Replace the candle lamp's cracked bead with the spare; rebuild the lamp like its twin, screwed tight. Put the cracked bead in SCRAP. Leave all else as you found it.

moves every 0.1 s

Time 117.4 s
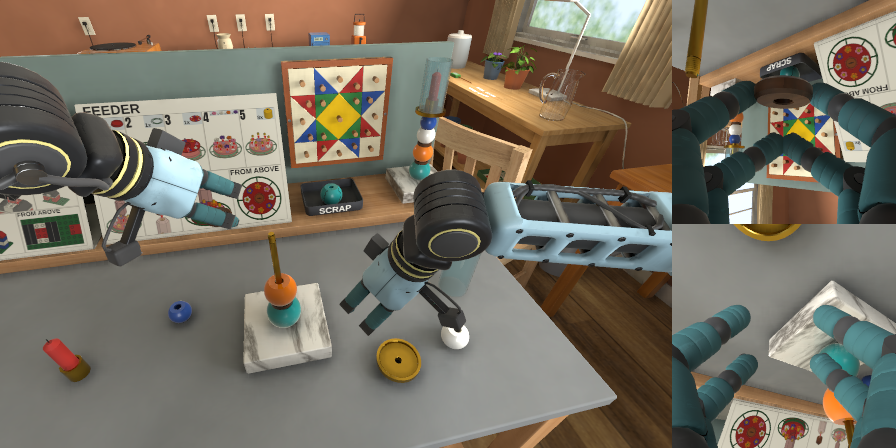C538 R514600321476594523431500427041t519470631i519528631m481528631r481472631e602550289 L461562334531571563410500544029t518522630i519477631m481494626r481505626e386530249 E489538

R573520506486500485500 L537500493500509500500
R572521506486500485500 L535502493500508500500
R569520506486500485500 L531502494500507500500
R560518505488500487500 L525502495500505500500e511494510
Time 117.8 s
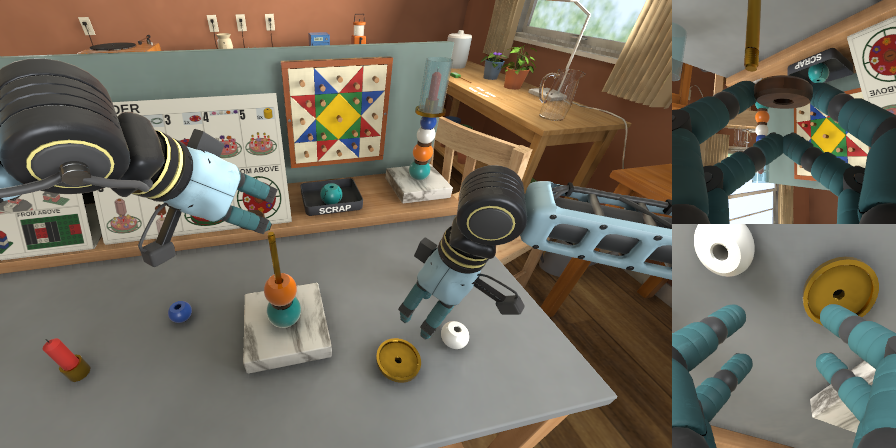C538 R534606322488599510432500427046t519469631i519530631m481531631r481469631e609554281 L471562332536571561414500551029t518522630i519477631m481494626r481505626e390528254 E489538

R545513504491500490500 L517502496500504500500
R530508502494500493500 L510501497
hold
L502499498500501499500
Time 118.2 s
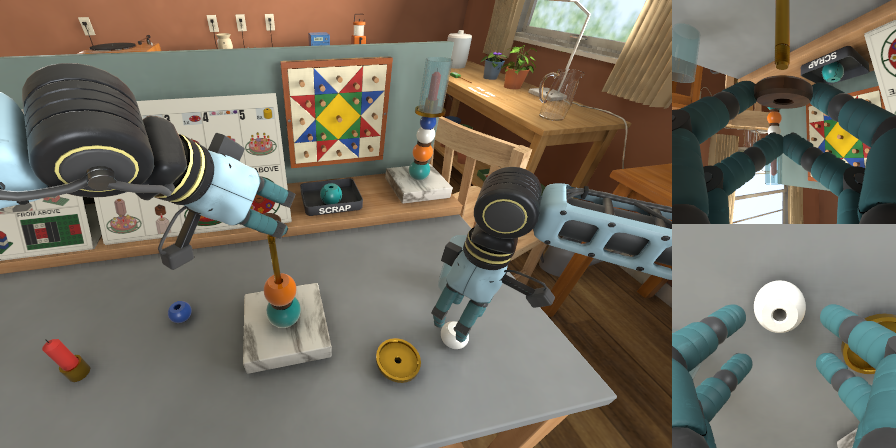C538 R549610323499600500432499427046t519469631i519531631m481531631r481469631e611555278 L477563331538571559416500555029t518522630i519477631m481494626r481505626e392527256 E489538

R502500499
hold
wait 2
L499500499i500531486m500511494r500489494
R499499499 L498500499
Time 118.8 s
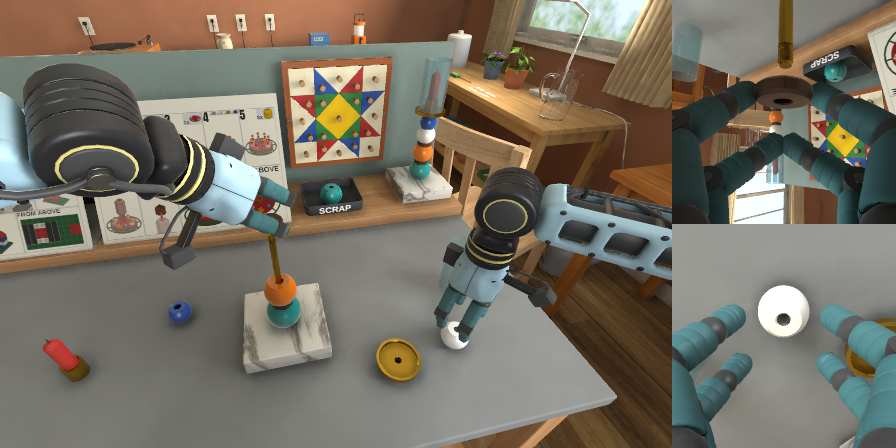C538 R550611323500600500432500427046t519469631i519531631m481531631r481469631e612555278 L478563331539571559417500555029t518522630i519477631m481494626r481505626e392527256 E489538

R498499499
L498500498
hold
hold
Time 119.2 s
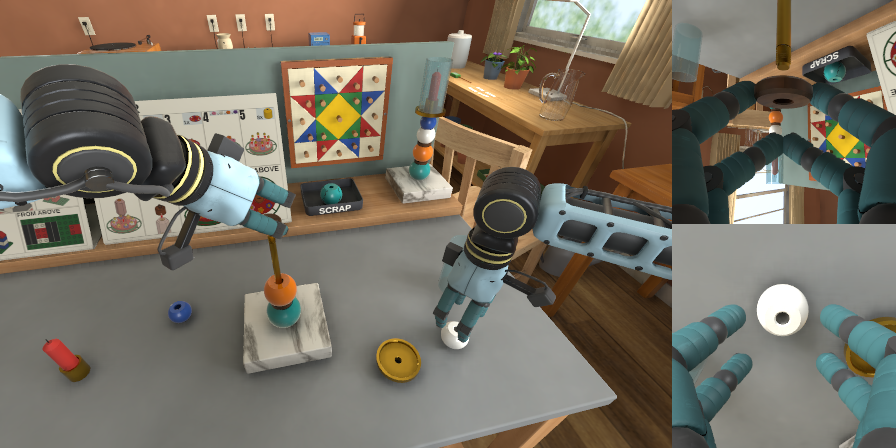C538 R549611323500600500432500427046t519469631i519531631m481531631r481469631e611555278 L477563331539571559417500555029t518522630i519477631m481494626r481505626e392527256 E489538

hold
R500508499 L500505499
R501517499 L500510499
R501528499 L500514499
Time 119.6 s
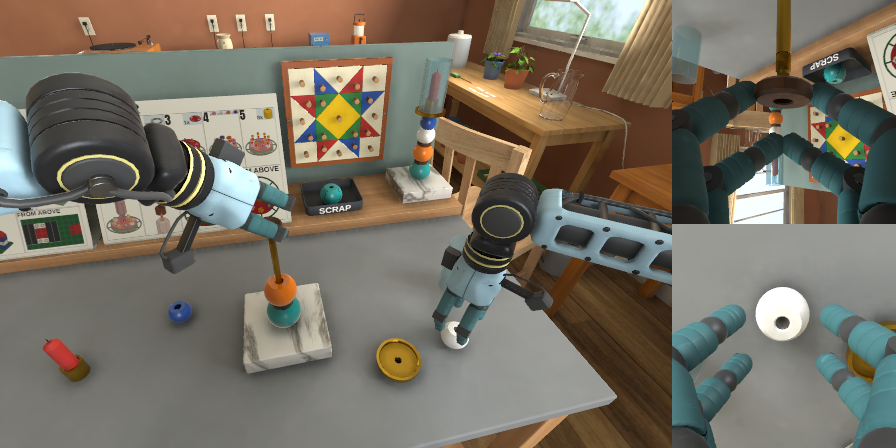C538 R549614323500600500432500427046t519469631i519531631m481531631r481469631e611556278 L477565331539571559417500555029t518522630i519477631m481494626r481505626e392528256 E489538

R501533499501501500500 L500514499
R500529499
R500520499t500506500i500494500m500494500r500506500
R500510499500499500500t500505500i500497500m500497500r500503500
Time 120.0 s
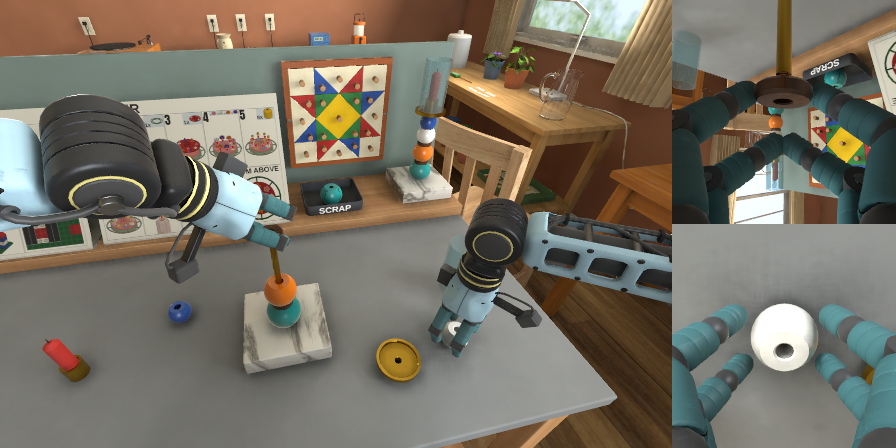C538 R550622323500600500431500428041t519471631i519528631m481529631r481471631e611558278 L477568331539571559417500555029t518522630i519477631m481494626r481505626e392529256 E489538

R500504499500497500500t500506499i500490498m500490498r500510498
Rt500505500i500495500m500495500r500505500
Rt500505500i500495500m500495500r500505500
Rt500504501i500501501m500497501r500499501
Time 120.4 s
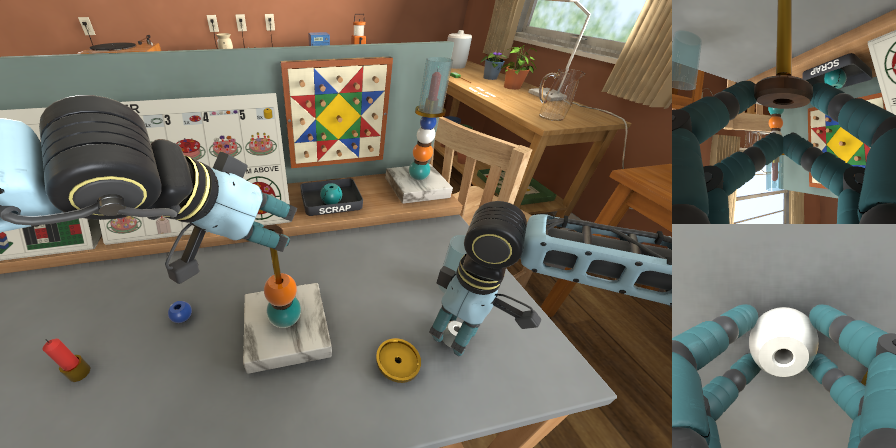C538 R550623323500600500433500426031t519477631i519524631m481523631r481476631e611558278 L477568331539571559417500555029t518522630i519477631m481494626r481505626e392529257 E489538

Rt500501500i500499500m500498500r500501500
Rt500508497i500487496m500488496r500513496
Rt500515494i500476491m500478491r500523491
Rt499519492i500470487m500472487r500528487 L500501499
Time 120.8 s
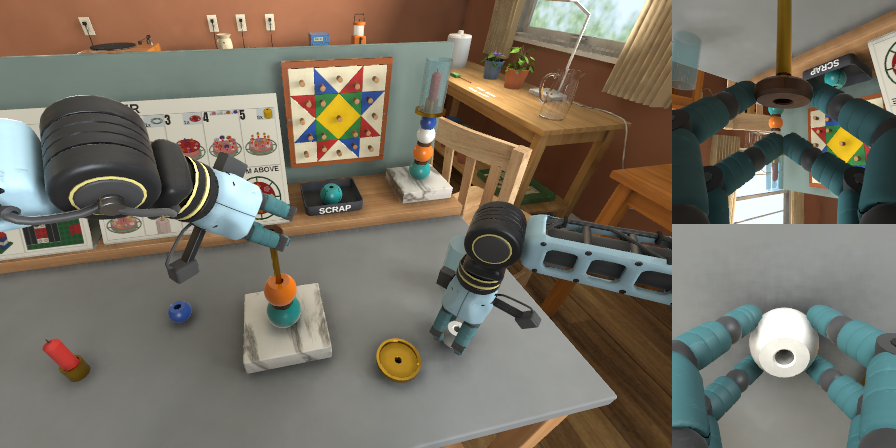C538 R550623323500600500433500426026t519479630i519522631m481521630r481479630e611558278 L477568331539571559417500555029t518522630i519477631m481494626r481505626e392529257 E489538

R499496499m500473488r500527488 L499508499
R499491499t499511496i500480492m500481493r500518494 L499517498501500501500
R498483499r500517494 L499528498
R497475499e498491502 L499537498e500509506
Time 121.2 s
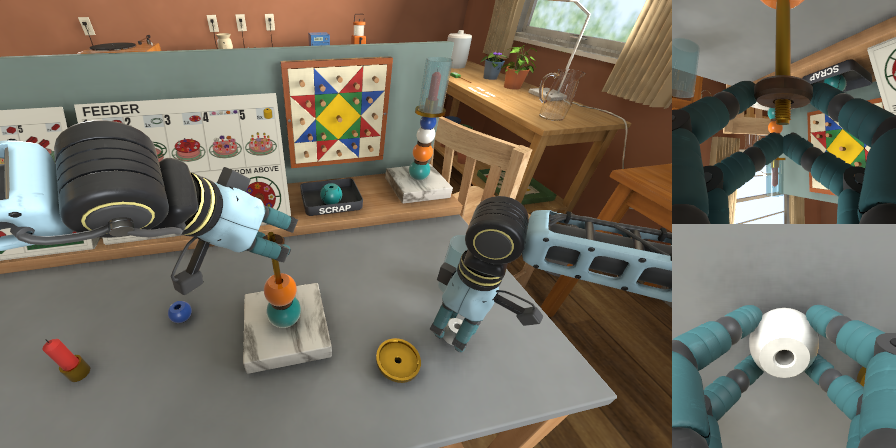C538 R549620323500600500433500426026t519479630i519521630m481521630r481479630e611558278 L477574331539571559417499555029t518522630i519477631m481494626r481505626e391530257 E489538

R493468499i500480493 L499543498e499512507
R488464500 L499544498e500513508
R482462500500500499500t499513496i500478491m500479492r500520492 L499539498
R477462501t499515495i500475489m500476490r500523491 L499530498
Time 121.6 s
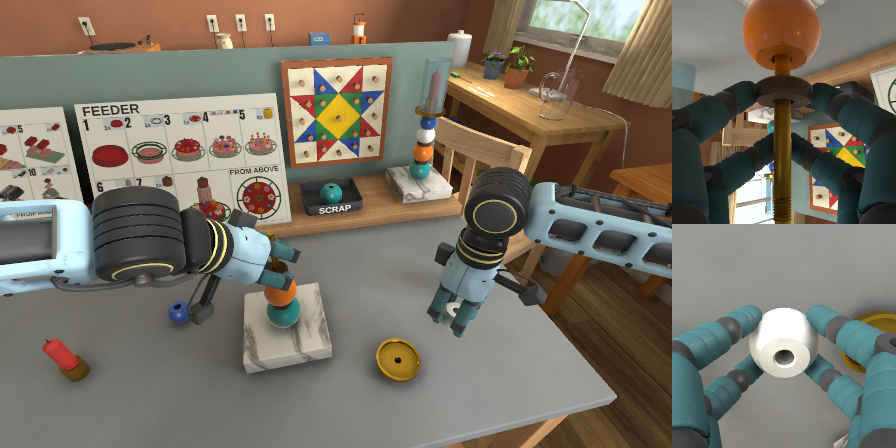C538 R546609324500600500433500426026t519479630i519521630m481520630r481479630e610554280 L477587331539571559417499555029t518522630i519477631m481494626r481505626e391534259 E489538

R473462501t499517494i500472487m500474488r500526489 L499518498
R470462501 Lt501486496i499524491m500508496r500492496
R468463500i500473488 L500503498500498499500t500495499i500509498m500503499r500497499
R467463500 L499500498500497500500t500501500i500499500m500499500r500501500
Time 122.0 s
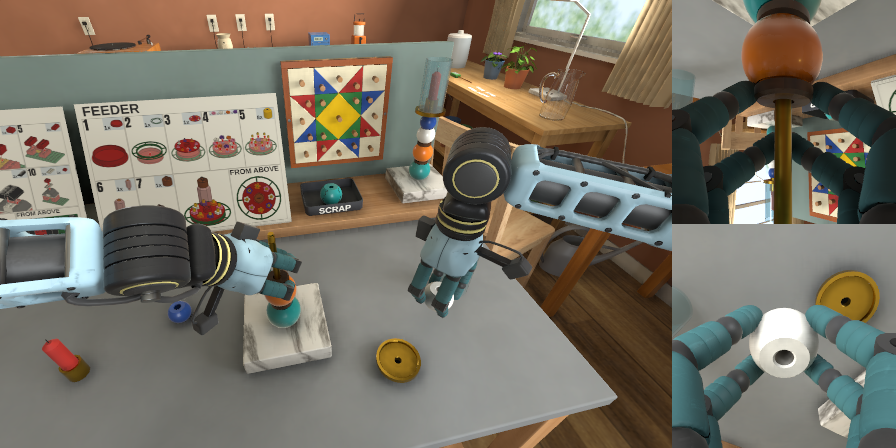C538 R537597324501600500433501426025t519480630i519521630m481520630r481480630e604550286 L477590331538571560416500555031t518523631i519476631m481493626r481506626e391536260 E489538

R466464501e474481520 L497498496t500503500i500497500m500497500r500503500
R467464501e473480518 L494496491500499500500t500505500i500495500m500495500r500505500
R467464501500501500500e471479517 L487491480t500510500i500491500m500483503r500518503
R467463501 L480486469500501500500t500507500i500493500m500481504r500519504
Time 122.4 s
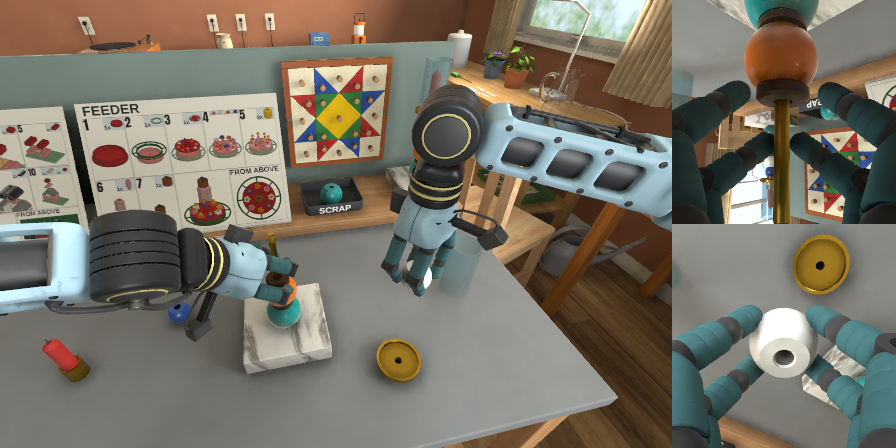C538 R528588325501600500433500426025t519480630i519521630m481520630r481480630e596544292 L476590328537571560415500553041t518529631i519471631m481488627r481512627e390535258 E489538

R466463500 L475486466499501501500t500502500i500497500m500483504r500517504
R466463500 L473489470497501502500t500496500i500504500m500492502r500508502
R466464501 L468500484492498505500t500495500i500508499m500505500r500496500e486500477
R466465502 L462511497486494508500i500504500m500500501r500501500e494498489
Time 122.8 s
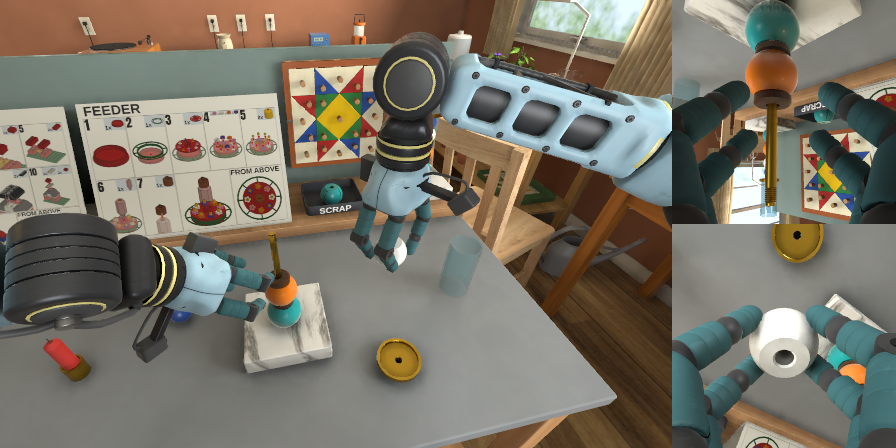C538 R516575326501600500432501426025t519480630i519521630m481520630r481480630e586538297 L466587320535574557415499553040t518528631i519472631m481475630r481525630e383536249 E489538

R465467502 L458520509482492510500t500494499i500509498m500509498r500491498e502497501
R463469502 L457525516480490511500t500500501i500499501m500496501r500503501
R461472501500501501500 L457527519479490511500t500501501
R459475501 L457528520478489510500
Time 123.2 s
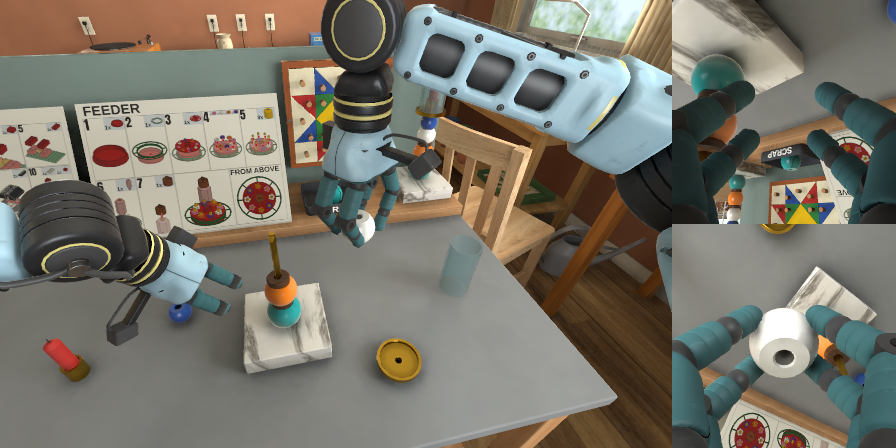C538 R504565327501600500432500427025t519480630i519521630m481520630r481480630e574532300 L452595324521588542410500544038t518527631i519473631m481474631r481526631e384536250 E489538

R457480501e456486503 L457527520478489510500i500498500
R455485501e454488501 L457528520478489509500m500499500
R454490502e453491499 L457528521478489509500
R454494502e452495498 L458528521478490508500
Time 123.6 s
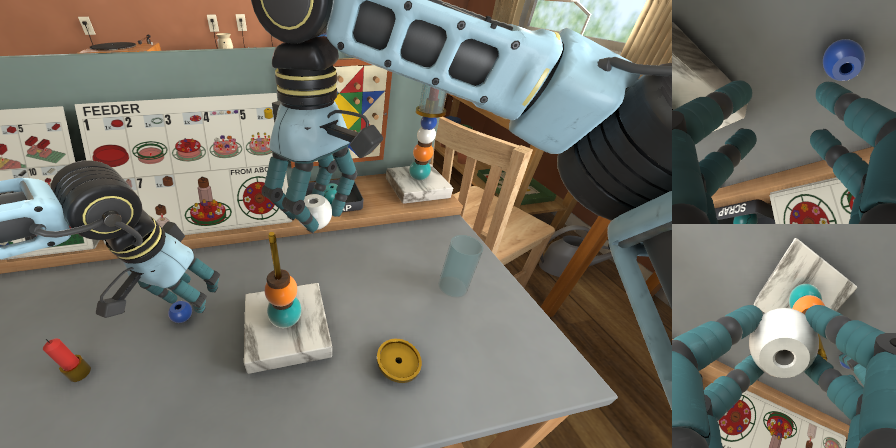C538 R490560328501600499432500427025t519480630i519521630m481520630r481480630e559528301 L438604331508598521406501533039t518528632i519472631m481472631r481527631e388537257 E489538

R458497502 L461526519480490507500
R464499501501501500500 L466523517482491506500
R473500500 L475517511487494505500
R481500499 L485510507492496503500
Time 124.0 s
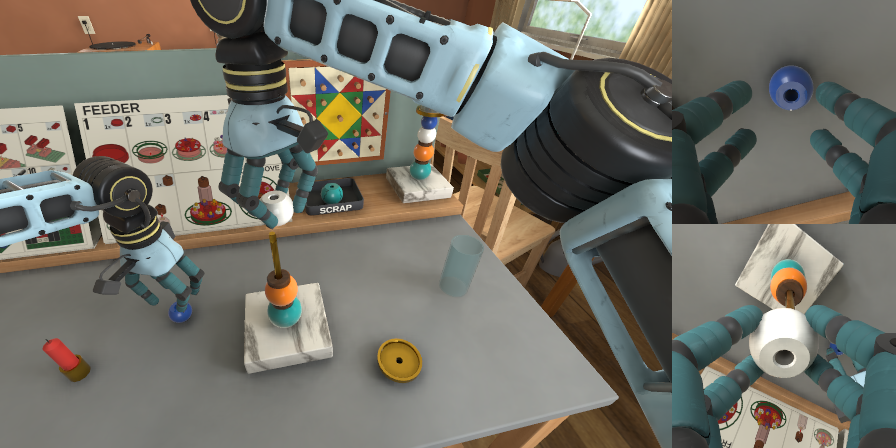C538 R479560328501600500431500427025t519480630i519521630m481520630r481480630e546527299 L428611335502600503403501525039t518528632i519472631m481472631r481527631e395541265 E489538

R490500499501500501500
L498501501
hold
hold
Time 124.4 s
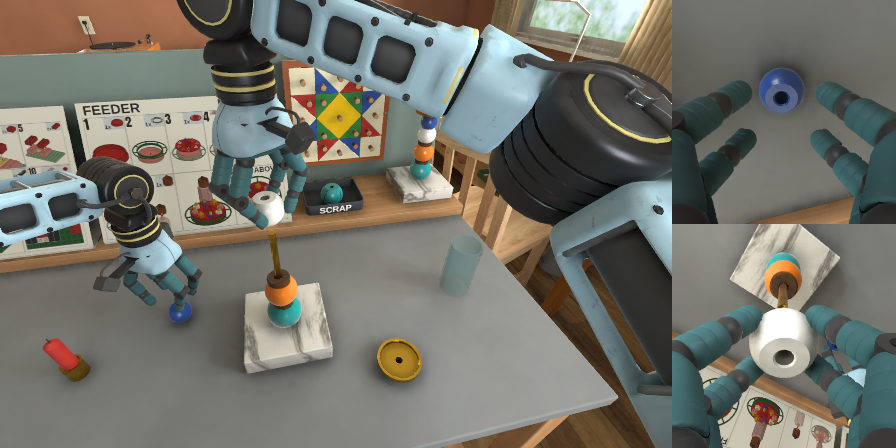C538 R476560328500600500431500427025t519480630i519521630m481520630r481480630e544528299 L426612336500600500403500523039t518528632i519472631m481472631r481527631e396542267 E489538

hold
hold
hold
R503499499 L502499499
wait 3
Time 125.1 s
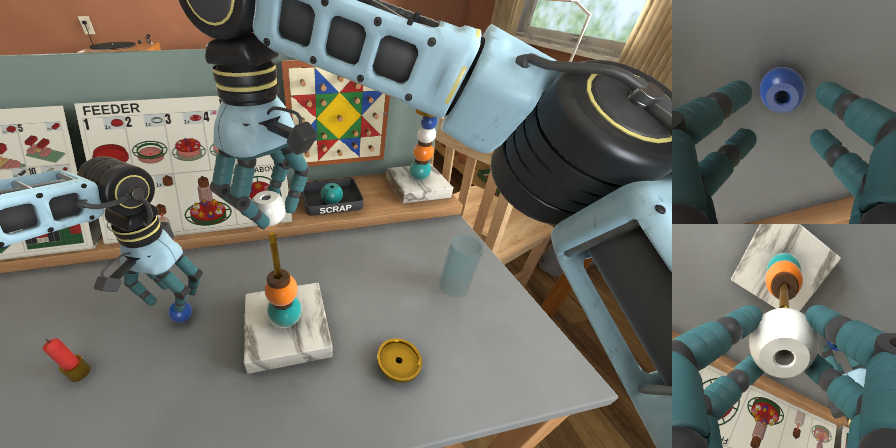C538 R477560328500600500431500427025t519480630i519521630m481520630r481480630e544528299 L426612336500600500403500523039t518528632i519472631m481472631r481527631e396542267 E489538

hold
R501507499i500472487m500473488r500525490 L501507499500500501500
R501514499 L501516499
R501519499 L502527499
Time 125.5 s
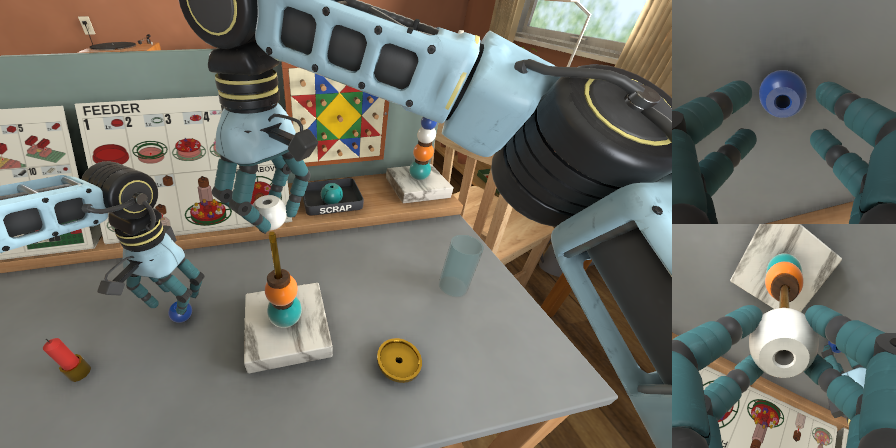C538 R477562329500600500431501427025t519480630i519521630m481520630r481480630e545528300 L426615336500600500403500523039t518528632i519472631m481472631r481527631e396542268 E489538

R500519499 L501531499
R500515499 L501526498
R501511499 L501516498t500493500i500506500m500506500r500494500
L501507498501499500500t500488500i500512500m500512500r500488500
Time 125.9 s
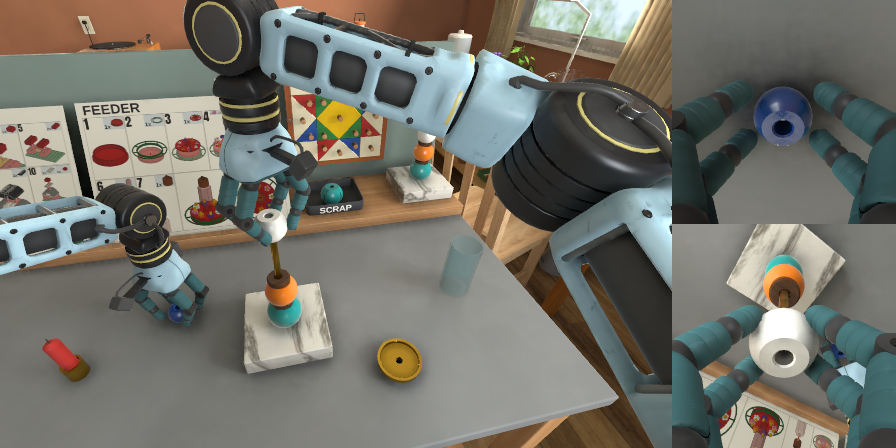C538 R476567328500600500431500427025t519480630i519521630m481520630r481480630e546531301 L426623336499600500403500523037t518526632i519473631m481473631r481526631e397546269 E489538

Rt500511497i500480492m500481493r500517494 L501502499501498500500i500512500
Rt500510497m500482493 Lt500494498i500508498m500508498r500492498
L501500499500498500500t500489495i500515494m500517493r500484493
Rt499511497 Lt500483492i500525488m500527487r500474487
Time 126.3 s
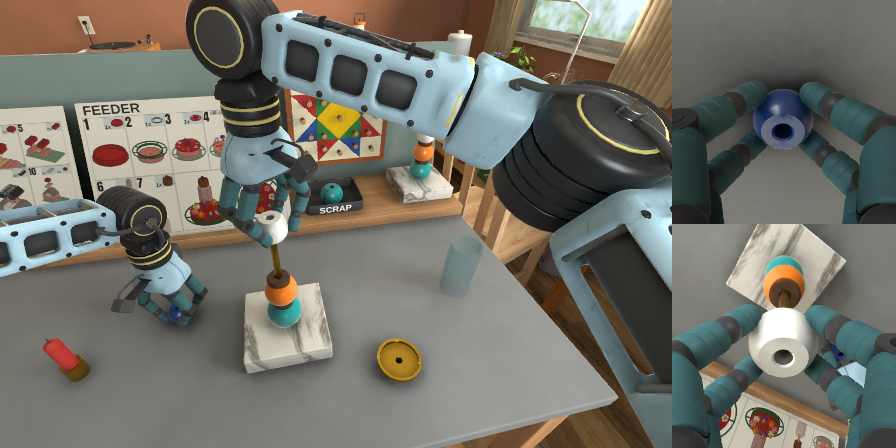C538 R476568329500600500431500427026t520479630i519521630m481520630r481479631e546531301 L426623336500600500402500521018t518517630i519482630m481482631r481517631e397546269 E489538

L501499499t500482492i500526487m500528486r500473486
Lt500484493r500474487
hold
R501501499
R501508499 L501497499
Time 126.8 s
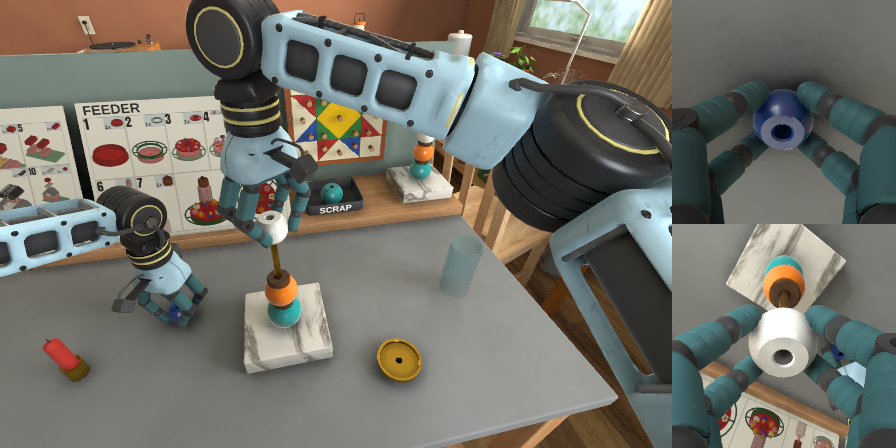C538 R476568329500600500431500427026t519479630i519521630m481520630r481479631e546531301 L427623336500600500402500521016t519515630i519483630m481483630r481516630e397546269 E489538

R501517499e503505503 L501493499
R501528499e505509505 L501487499
R501536499e506513506 L501480499
R501541499t499512496i500479491m500480492r500519493e506517507 L503473499
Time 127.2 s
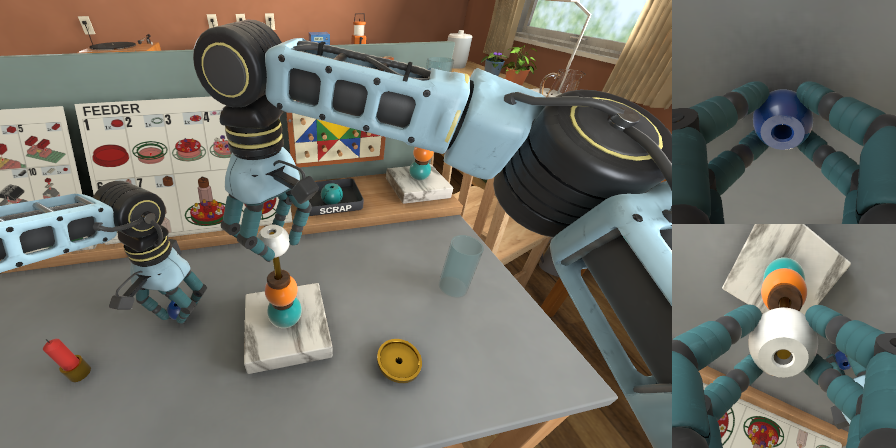C538 R476576329500600500431501427026t519479630i519521630m481520630r481479631e548534303 L427621336500600500402500521016t519515630i519483630m481483630r481516630e396545268 E489538

R501541499t499514495i500476490m500478490r500522491e505518507 L505467499500501500500
R501532498t499516494i500474488m500475489r500525490e504514505 L508464498
R501521498t500513496i500479492m500480492r500520493 L511462497
R501510499500499500500t500504499i500493498m500493498r500507498 L514461497500501500500
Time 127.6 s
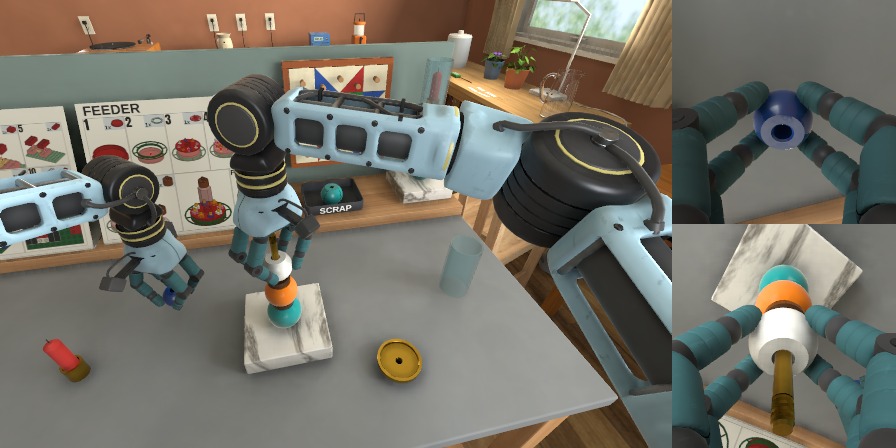C538 R476587328500600500431500427025t519479630i519521630m481520630r481479631e549538304 L428610336500600500402500522016t519515630i519483630m481483630r481516630e397541267 E489538

R501503499500497500500t500499500i500501500m500501500r500499500 L515461497500502500500
R501497499t500496500i500503500m500503500r500497500 L517461497
R501490499t500495500i500505500m500505500r500495500 L518461497500502500500
R501475499500500500500t499491500i500509500m500510500r500491500 L518461496499502500500
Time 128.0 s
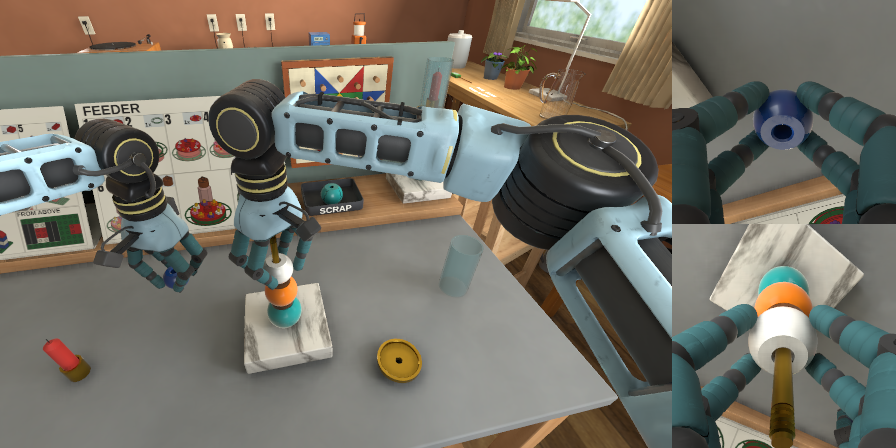C538 R476587329500600500433500426033t520475630i519524631m481523630r481476631e549538304 L433598335500600501403500523016t519515630i519483630m481483630r481516630e399536267 E489538

R501460499500501500500r500492500 L519460496499502500500
R501449499500502500500t499496500i500505500r500495500 L519460496500502500500
R503446498t500495500i500506500m500507500r500494500e492477490 L519460496500502500500e515483502
R510453495t500487501i500514501m500514501r500486500 L519460496500502500500
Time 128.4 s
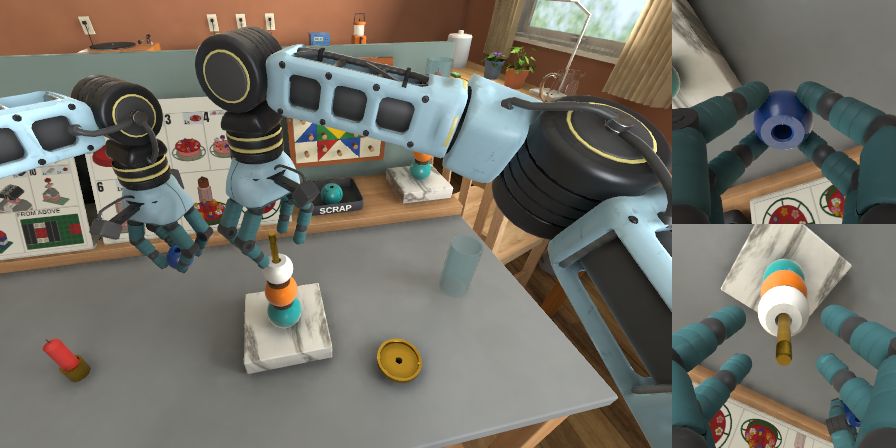C538 R476573329500600500432500427047t519468630i519532630m481532630r481468631e547533302 L439585334500600500403500525016t519515630i519483630m481483630r481516630e402531267 E489538

R521464492500501500500 L520460496500503500500
R539479486t500491500 L521461496
R554492482r500496500 L524463496500503500500
R563509479e567508499 L526465496500503500500
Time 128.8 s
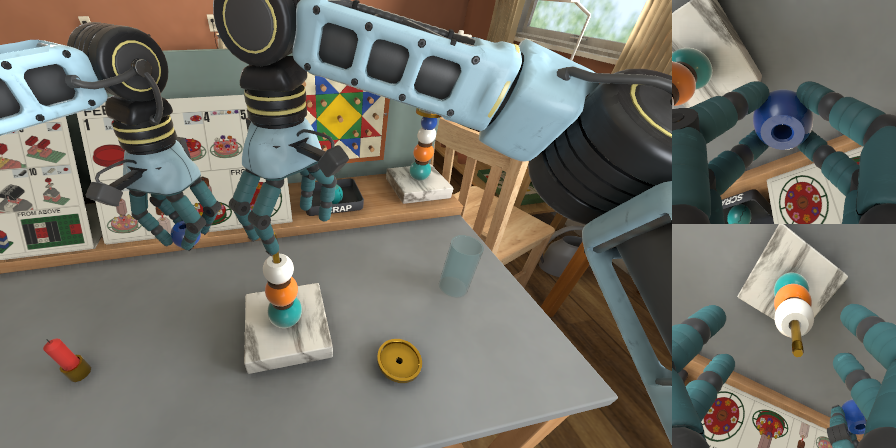C538 R486564325500600500431500427072t519456631i519544632m481544631r481456631e556529301 L445573333500600500404500528016t519515630i519483630m481483630r481516630e407526267 E489538

R564524478e569512495 L529467495500503500500
R558540480 L532471494500504500500
R550552482 L535475494500504500500t499486494i501525487m501527486r501475487
R542562484 L538482494500504500500
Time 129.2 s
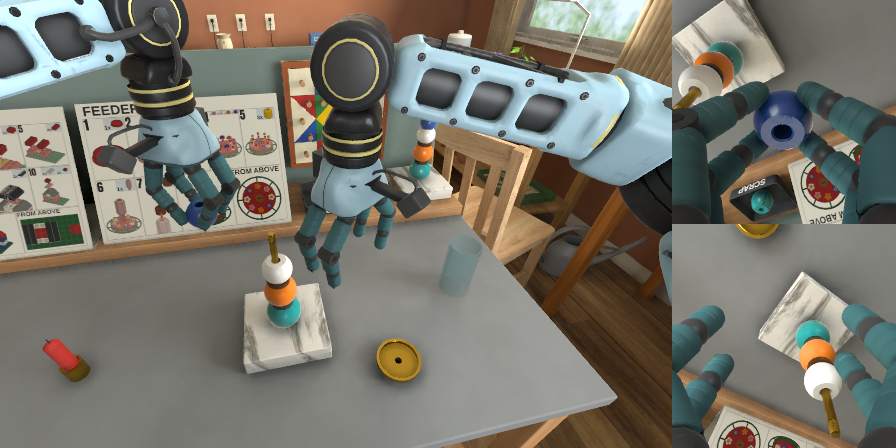C538 R502572320500600501431500427073t519455631i519544632m481544631r481456631e577534300 L453564332500600500405500531016t519515630i519483630m481483630r481516630e413522269 E489538

R536567486 L539488493500504500500
R533569487e537531491 L540492493500505500500
R531568488e532529490 L540496493500505500500
R530566488e530527488 L536498493500504500500
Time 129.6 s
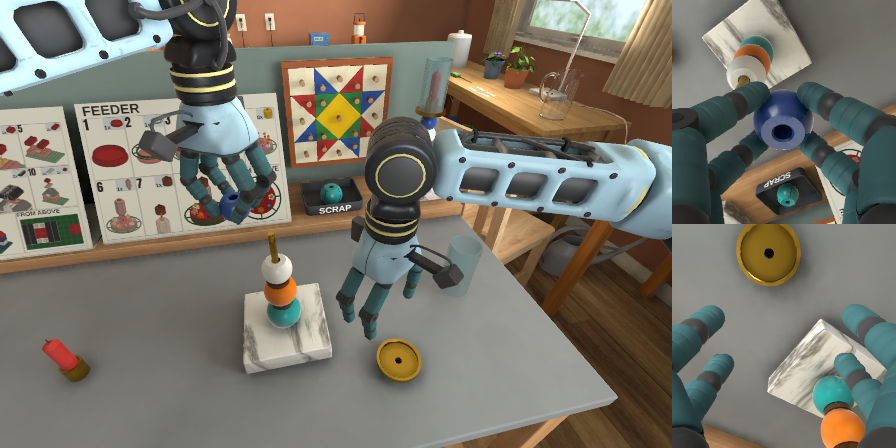C538 R514593316500600500431500427073t519455631i519544632m481544631r481456631e589544297 L465560330499600500407499536016t519516630i519483630m481483630r481516630e421520271 E489538

R528562489 L530499494500504499500i501525488m501526487r501474487
R522549490 L522500495
R515534492 L514500496i501525488m501526487r501474487
R508519495 L507500497t499486495i501525488m501527487r501474487
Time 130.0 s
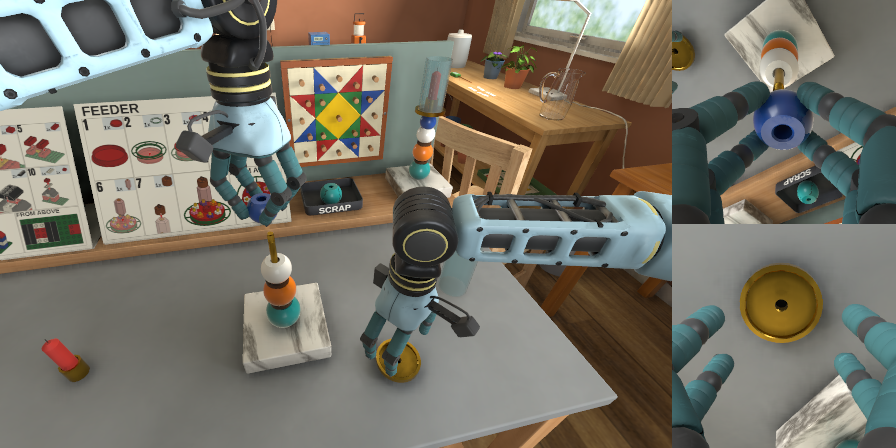C538 R523613313500600500431500427073t519455631i519544632m481544631r481456631e596551293 L475560329500600500408500540016t519516630i519483630m481483630r481516630e426520272 E489538

Li501525488m501527487r501474487
Li501525488m501527487r501474487
Li501525488m501526487r501474487
Li501525488m501526487r501474487
Li501525488m501526487r501474487
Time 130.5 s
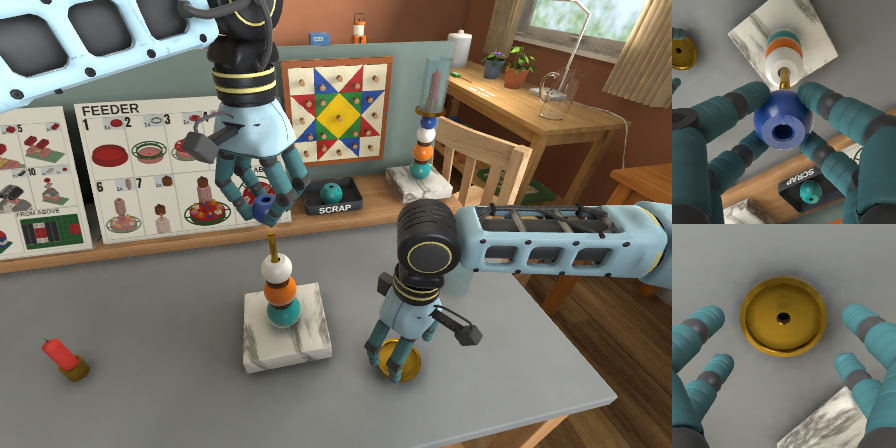C538 R524615313500600500431500427073t519455631i519544632m481544631r481456631e597552293 L476560329500600500408500540017t519516630i519483630m481483630r481516630e427520272 E489538

Li501525488m501526487r501474487
Li501525488m501526487r501474487
R498499499 Li501525488m501526487r501474487
L498499498i501525488m501526486r501474487
R498499499 Li501525488m501526486r501474487
Li501525488m501526486r501474487
Li501525488m501526487r501474487
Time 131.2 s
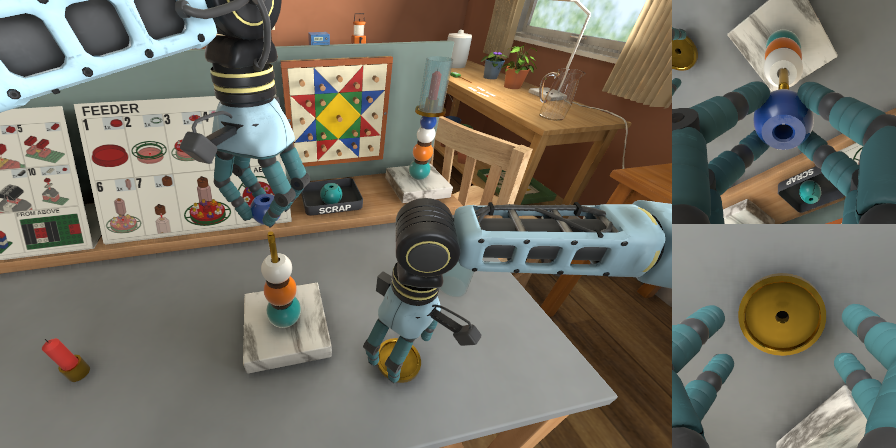C538 R523615313500600500431500427073t519455631i519544632m481544631r481456631e597552293 L476560329500600500408500540017t519516630i519483630m481483630r481516630e426520272 E489538

L499500499i501525488m501526487r501474487
Li501525488m501526487r501474487
Li502525488m501526487r501474487
R499504499 L499503498i502525488m502526487r502474487
R500511500 L499510498i502524488m502526487r502474487
R500519500 L499516498i502525488m502526487r502474487
R501524500 L500519498i502525488m502526487r502474487
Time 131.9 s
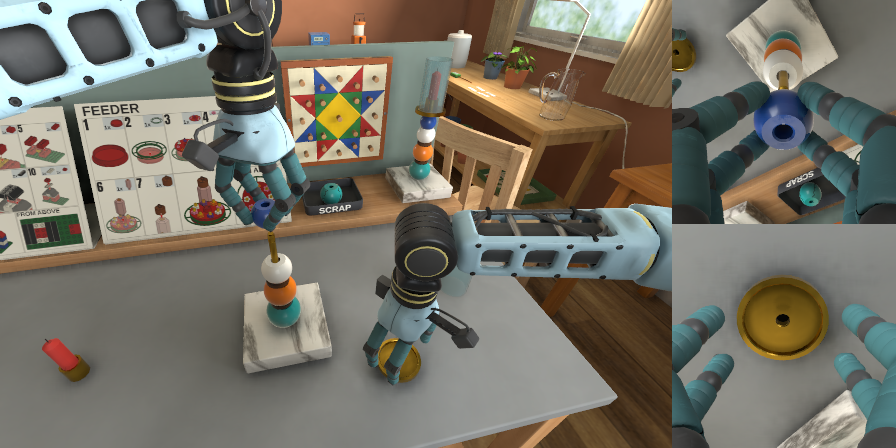C538 R523618313500600500431500427073t519455631i519544632m481544631r481456631e597553293 L476563329500600500408500540017t519516630i519483630m481483630r481516630e425521272 E489538

R500522499 L500517498i502525488m502526487r502474487
R500515499 L500513498i502525488m502526487r502474487
Rt500511500i500489500m500490500r500511500 L499508498i502525488m502526487r502474487
R499502499500498501500t500506500i500493500m500493500r500508500 Li502525488m502526487r502474487
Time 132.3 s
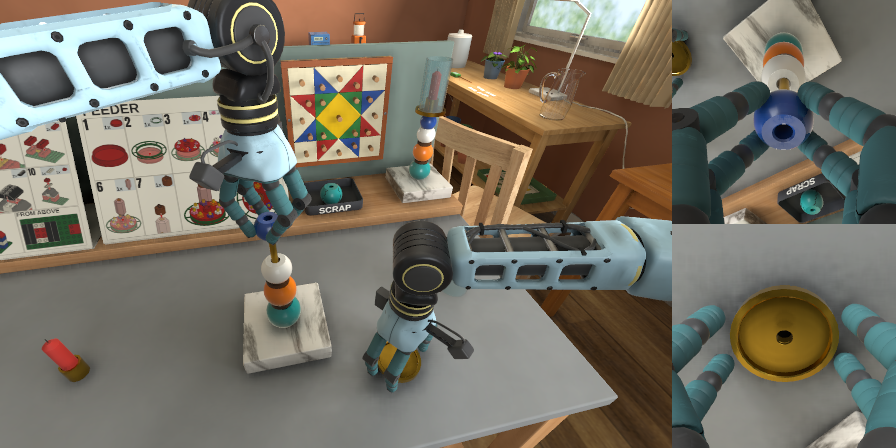C538 R524624313500600500431500427069t519457631i519543632m481543631r481457631e596556294 L476568328500600500408500540017t519516630i519483630m481483630r481516630e424522273 E489538

Ri500497500m500497500r500504500 Li502524488m502526487r502474487
R499499498500498500500 Li502524488m502526487r502474487
Rt500509500i500488499m500488499r500512499 Li502524488m502526487r502474487
Rt500517498i500475496m500475496r500524496 Li502524488m502526487r502474487
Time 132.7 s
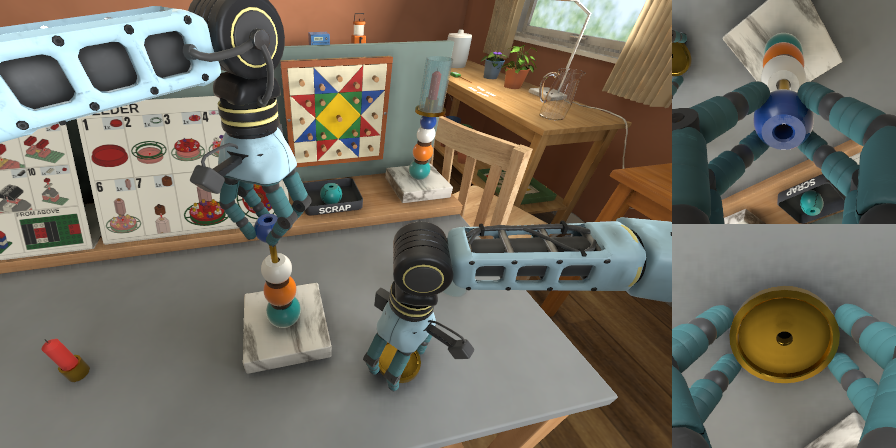C538 R524624313500600500433500426061t519462631i519539632m481538631r481462631e597556294 L476568328500600500408500540017t519516630i519483630m481483630r481516630e424522273 E489538

R500499499t500522496i500467492m500468492r500532492 Li502525488m502526487r502474487
Rm500469492 Li502525488m502526487r502474487
Li502524488m502526487r502474487
R499498499t499519496 L499504498i502524488m502526487r502474487
R499495499 L499512498i502524488m502526487r502474487
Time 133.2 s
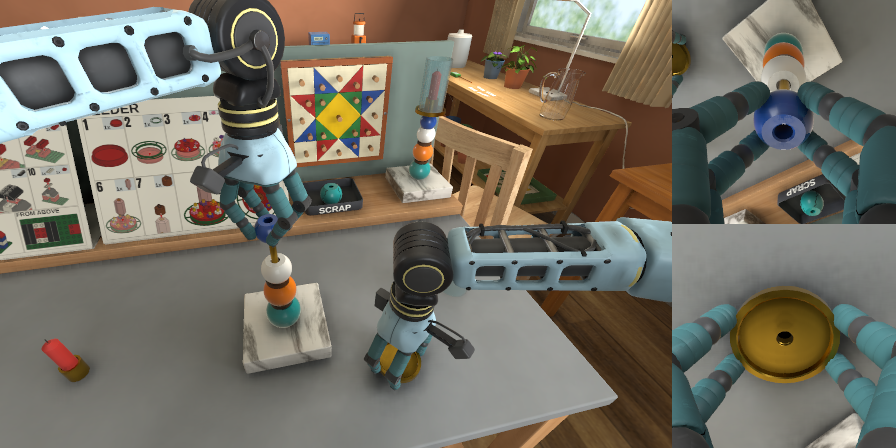C538 R524624313500600500433500426057t519464631i519537631m481537631r481465631e597556294 L476568328500600500408500540017t519516630i519483630m481483630r481516630e424522273 E489538

R499490499 L499521499i502524488m502526487r502474487
R499484499 L499529498i502524488m502526487r502474487
R498477499e501488499 L499529498i502525488m502526487r502474487
R496470500 L499522498i502525488m502526487r502474487
